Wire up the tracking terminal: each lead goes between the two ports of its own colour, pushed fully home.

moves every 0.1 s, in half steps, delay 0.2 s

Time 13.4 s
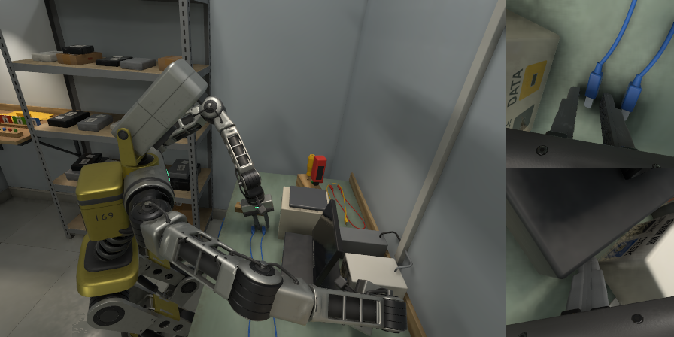C528 R572670373496575566540441570000e505610333 L518675452528596501404528497025e467575493

hold
hold
hold
hold
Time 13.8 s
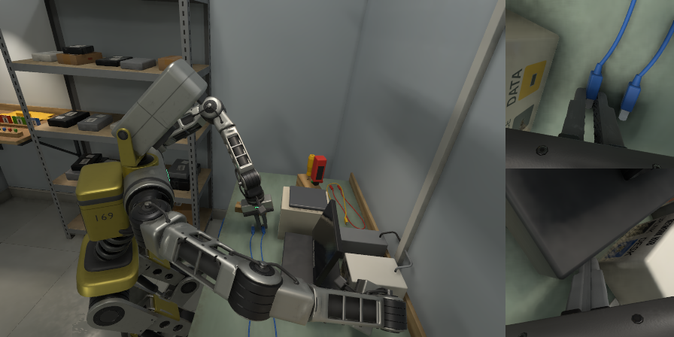C528 R572670373496575566540441570000e505610333 L518675452528596501404528497011e467575493

hold
L500472500500502498500
L500444498500506496500
L498432490498522490500
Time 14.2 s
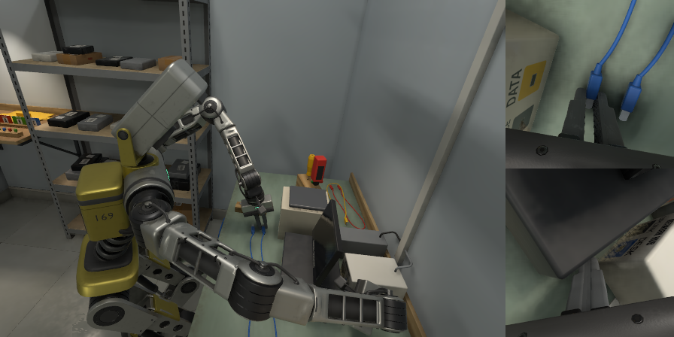C528 R572670373496575566540441570000e505610333 L518673452528596501404528498011e466574493

L496438482498540484500
R492500502 L496448476498548480500
R484500502500504500500 L494458474494550478500
R472500496500510500500 L494460474492550480500e476488538
